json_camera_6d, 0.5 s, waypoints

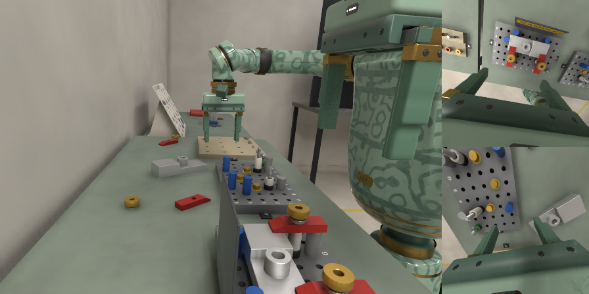R 3 -28 773, -3 96 26, -98 2 -18, 74. L 134 -18 273, -5 96 26, -10 -26 96, 110. Base. Camera 269, 6 -97 -25
{"right": {"position": [0.003, -0.028, 0.773], "rotation": [0.183, 0.263, -0.947, -0.983, 0.020, -0.184], "gripper": 0.074}, "left": {"position": [0.134, -0.018, 0.273], "rotation": [-0.994, -0.024, -0.108, -0.098, -0.265, 0.959], "gripper": 0.110}, "base": [0.000, 0.000, 0.000]}

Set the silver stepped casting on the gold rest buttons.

{"right": {"position": [-0.076, -0.015, 0.786], "rotation": [0.959, 0.118, -0.259, -0.280, 0.244, -0.928], "gripper": 0.074}, "left": {"position": [0.134, -0.018, 0.273], "rotation": [-0.994, -0.023, -0.108, -0.098, -0.265, 0.959], "gripper": 0.110}, "base": [0.000, 0.000, 0.000]}
